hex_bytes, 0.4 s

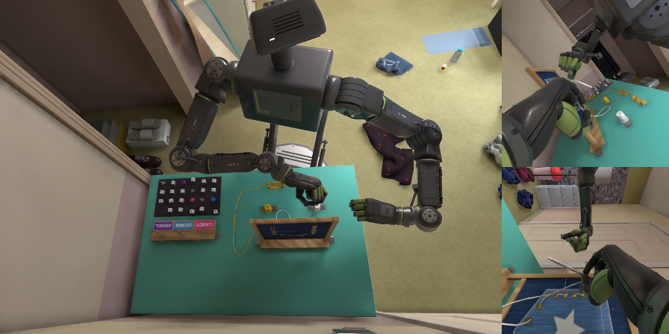R 86 958 273, 28 56 -78, 95 -30 12, 0, tips 17 38 106, 19 52 108, 7 45 63, -10 43 56, -22 42 51. L 218 1030 280, -62 77 16, 74 64 -20, 5, tips 18 -32 106, 18 -62 108, 6 -43 74, -10 -40 66, -21 -39 60. Base. Camera 1206, -13 91 41, 99 14 0

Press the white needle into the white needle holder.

BBB8418AC9733D1563FFF800800800800800800800800800800800800800800800800800800800800800F0A800800800800800800800800800800800800800800800800800800
